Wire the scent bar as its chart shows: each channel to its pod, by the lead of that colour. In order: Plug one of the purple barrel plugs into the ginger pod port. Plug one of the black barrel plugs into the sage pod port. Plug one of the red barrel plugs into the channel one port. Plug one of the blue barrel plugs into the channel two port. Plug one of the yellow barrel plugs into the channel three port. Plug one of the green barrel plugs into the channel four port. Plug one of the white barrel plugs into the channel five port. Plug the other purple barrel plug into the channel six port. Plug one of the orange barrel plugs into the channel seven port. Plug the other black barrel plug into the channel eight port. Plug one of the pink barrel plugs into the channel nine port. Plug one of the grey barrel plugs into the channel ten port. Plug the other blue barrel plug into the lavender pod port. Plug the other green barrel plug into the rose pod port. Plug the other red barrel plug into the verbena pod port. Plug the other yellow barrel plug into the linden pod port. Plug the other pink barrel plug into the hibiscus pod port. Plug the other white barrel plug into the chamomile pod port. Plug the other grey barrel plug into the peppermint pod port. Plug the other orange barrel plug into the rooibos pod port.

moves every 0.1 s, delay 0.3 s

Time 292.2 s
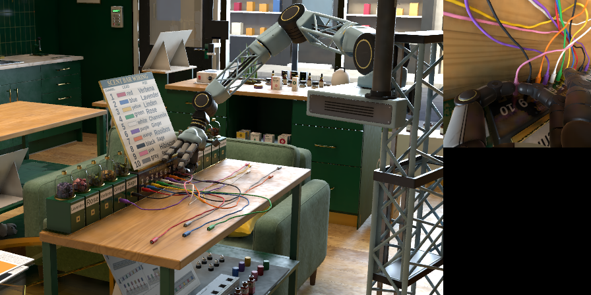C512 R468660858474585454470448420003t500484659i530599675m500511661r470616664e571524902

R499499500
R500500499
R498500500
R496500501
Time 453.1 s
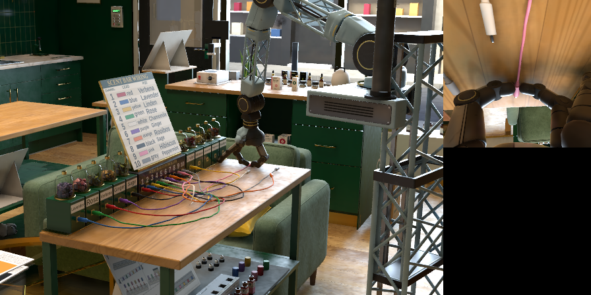C512 R532670927503598520411493544006t500484656i530624658m500514660r470624657e544494873

R500502499
R500498499
R500493499
R500489500t500503500i500503497r500501499
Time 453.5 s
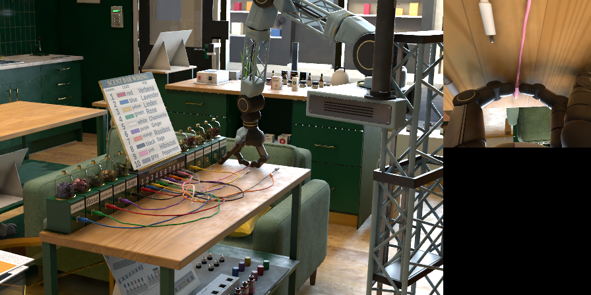C512 R532670927502598520411493544006t500484656i530618663m500513660r470619662e544494873

R500486500
R500484500
R500482500m500496498r500499501
R501483500
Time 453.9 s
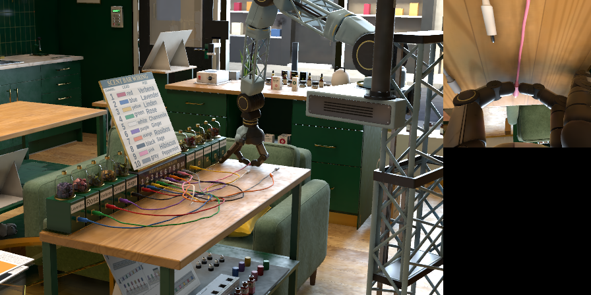C512 R532667926502598520411493544005t500484657i530615665m500512660r470619662e545491872

R501488500
R500494501t500503498r500501499
hold
hold
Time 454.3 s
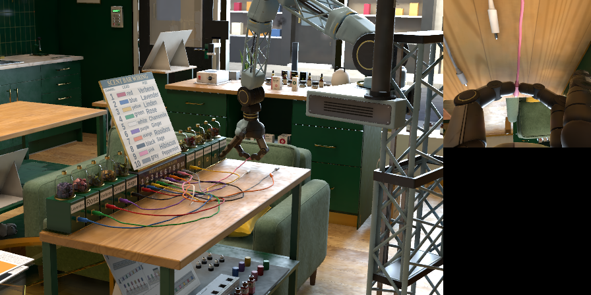C512 R532660926502598520411493544005t500484658i530615665m500512660r470619662e547485870

Rt500504498i500505496m500495498r500499500
Ri500504497r500497502
Ri500502498m500494497r500494504
R500498499t500505497i500499500m500493496r500492506
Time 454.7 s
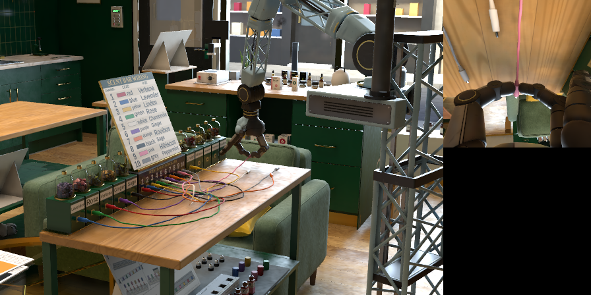C512 R532659927502598520411493544005t500485657i530615665m500512660r470619662e547485870

R501489498500497501500t500506497i500498502m500492496r500492505
R502479497500493503500i500493505m500491496r500492505
R503471497501487504500t500507496i500492505m500490495r500492505
R503469497501484505500i500495503m500489495
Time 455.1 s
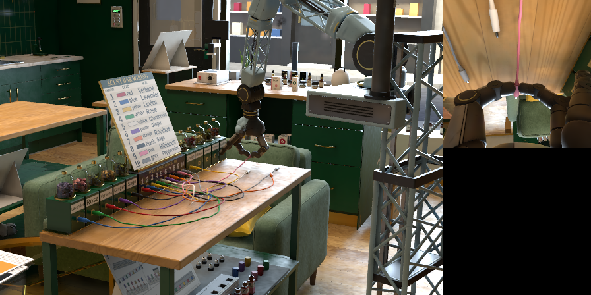C512 R532659926502598520410493544004t500485658i530615665m500512660r470612667e548484869

R499469496500482505500t500508495i500496502m500488494r500497502
R497471495499481506500i500496502r500500499
R496472493499481506500t500509495i500497502m500487493r500502499
R495474490499481506500i500499500m500486492
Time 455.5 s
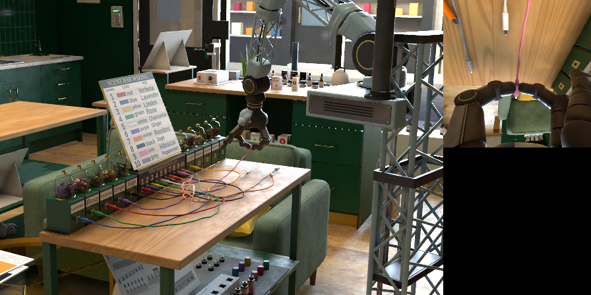C512 R533649925495598521405488530004t500485658i530608669m500512660r470604672e557475871

R492479485498481506500t500510494i500501500m500485492r500502499
R490486480498481506500
R488494478498481506500t500511493m500484491
R486500476497481506500
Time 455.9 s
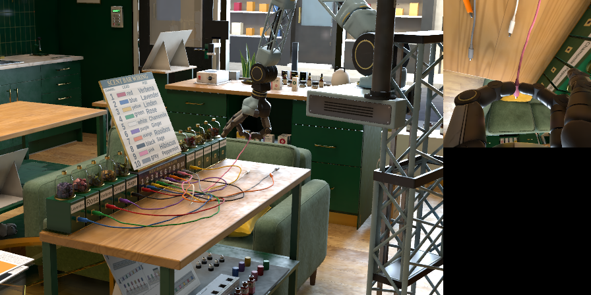C512 R531638922482597518402481504004t500485658i530605671m500512661r470605671e575465875

R484506477496481506500t500512493m500483490r500499501
R483509479496481506500t500512492m500482489r500498501
R483512480496481505500
R482513481496481505500t500513491i500499500m500480488r500498501
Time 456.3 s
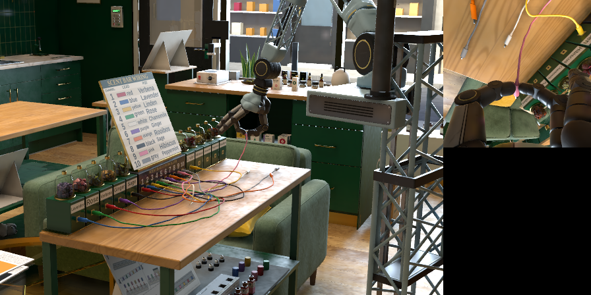C512 R525634912471595508407473476004t500485658i530606671m500512661r470606671e592465884

R481514483496481505500i500498501r500498501
R481515484495482505500
R480516485495482505500t500514490i500496502m500479486r500497502
R480517486495481505500
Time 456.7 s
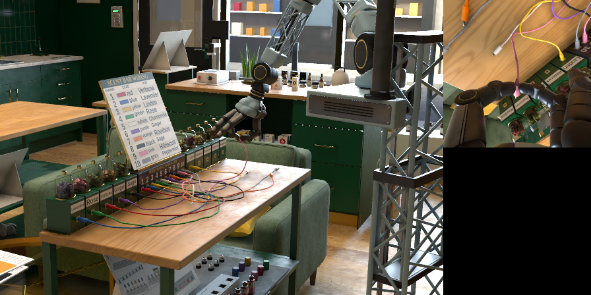C512 R517639904464593495418466454004t500485658i530605671m500512661r470603672e602477895

R479517488495481504500t500515490i500496502m500477486r500497502
R479517490495481504500t500516489i500496502m500477485r500497501
R477518491495482503500
R477519493494482503500i500496502m500475484r500498501
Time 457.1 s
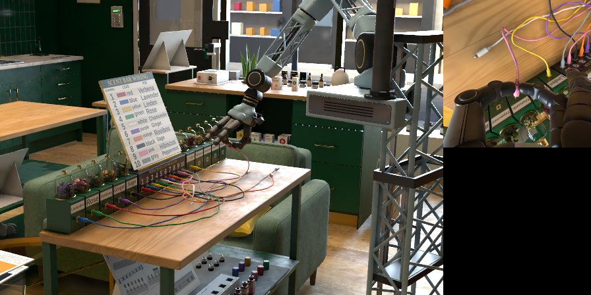C512 R509645898462590480435458437004t500485658i530602673m500512661r470601674e610496906

R475521494495484502500
R475522495496486502500t500517488i500497501m500475483r500497501
R477519496497491502500
R482515497498496501500
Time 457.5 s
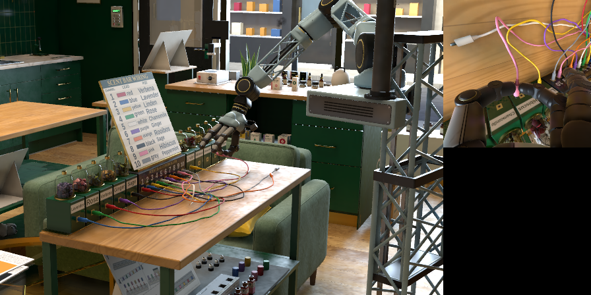C512 R500652894466587464454451426004t500485658i530598675m500512661r470598675e610518913

R491509499500499500500t500516489i500499501m500477485r500499501
Rt500512491i500497502m500482489r500497502
Rt500509494i500495502m500487493r500495502
Ri500497501m500488494r500498501
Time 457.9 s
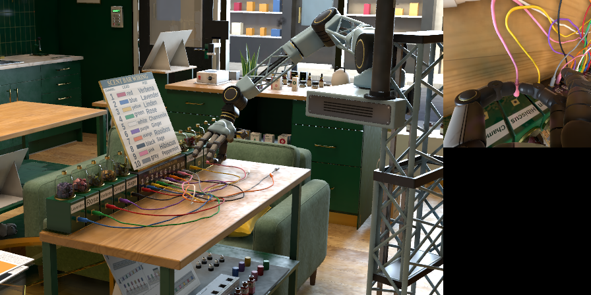C512 R492659893470585457464448423004t500485658i530595676m500512661r470595676e604529914

Ri500500499
Ri500515492r500515493
Ri500516492r500516492
Ri500515492r500515491
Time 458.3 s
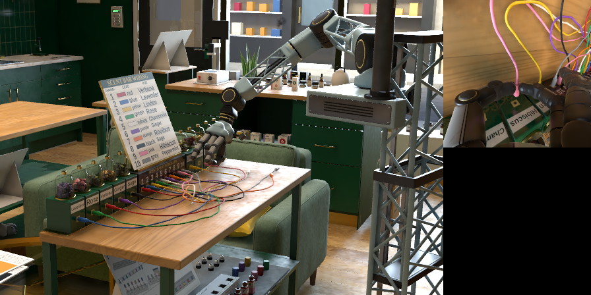C512 R492660892470585457464448423004t500485658i530591678m500512661r470592678e603529914

Ri500515491r500515490
Ri500514490r500514490
Ri500513490r500513490
Ri500510491r500510492
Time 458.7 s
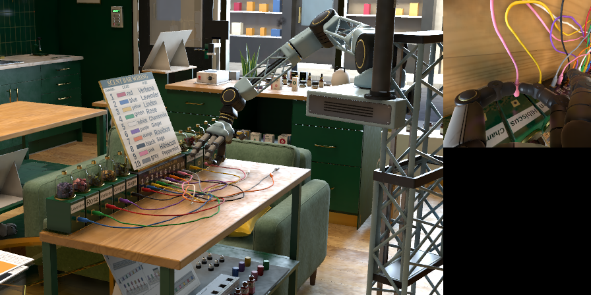C512 R492660892470585457464448423004t500485658i530606670m500512661r470607670e603529914

hold
hold
hold
R495500503499498498500
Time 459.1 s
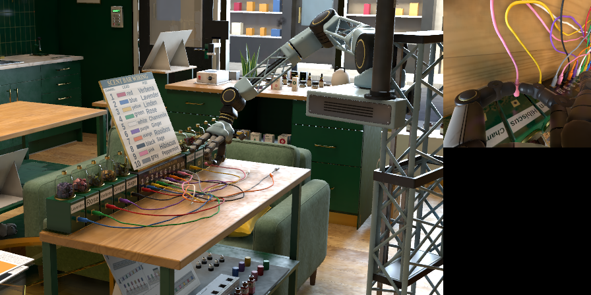C512 R492660892470585457464448423004t500485658i530623657m500512661r470625657e603529914

R491500506499496497500
R490500505
R494500503
R497499501
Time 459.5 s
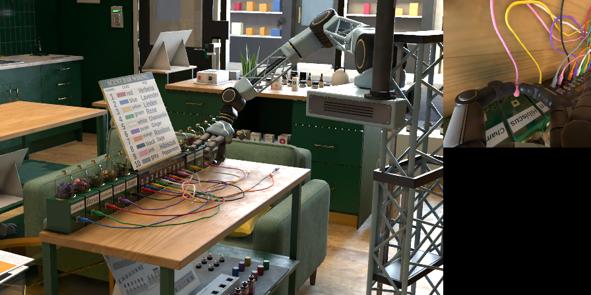C512 R491660893471585456464448422004t500485658i530625655m500512661r470626656e601530913

R497499501
R496500501
R497500501
hold
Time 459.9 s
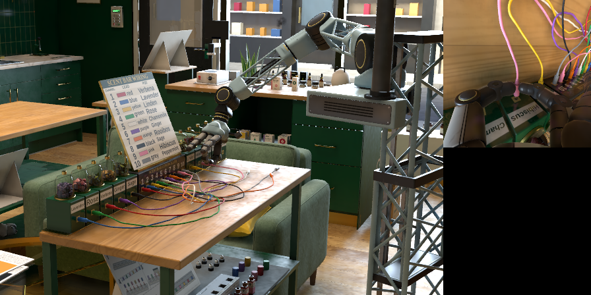C512 R489660895473586456465448422004t500485658i530626655m500512661r470626656e599531913

hold
Rt500502499i500499502m500496498r500498501
Rt500506497i500497503m500491495r500496503
Rt500510495i500494505m500485491r500493506
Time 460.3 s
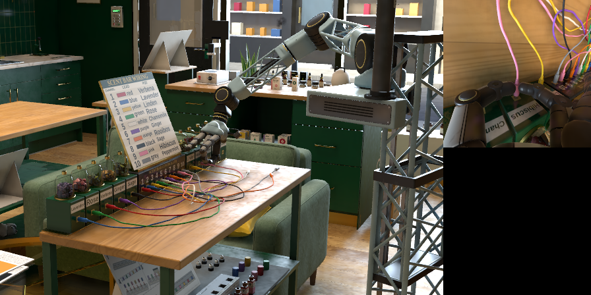C512 R488660895474586455465448422004t500485658i530626655m500512661r470626656e598531913

R499500501t500514491i500493506m500478485r500492506
Rt500516490i500492506m500476484r500492506
Rt500517488i500492506m500473481r500492506
R498500501500499500500i500492506r500492506
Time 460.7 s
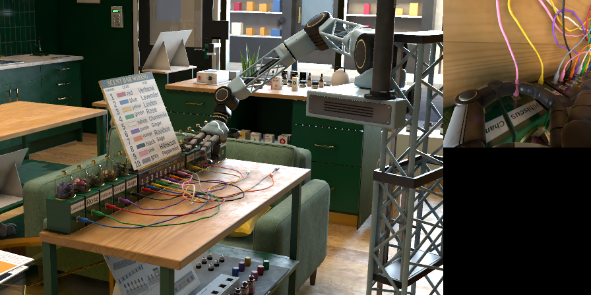C512 R488660895473586456465448422004t500485659i530621659m500512661r470621660e598531913

Ri500492505
R497500501i500492505m500474482r500492505
R496500502t500518488i500492505r500492505
R494500503501499500500i500492505
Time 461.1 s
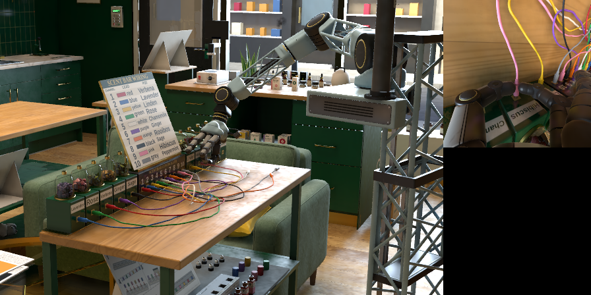C512 R488660895474585455466448422004t500485659i530612666m500512661r470617663e598532913

R492500504i500492504
R491500504i500491504r500492505
R490500504501500499500
R490500504
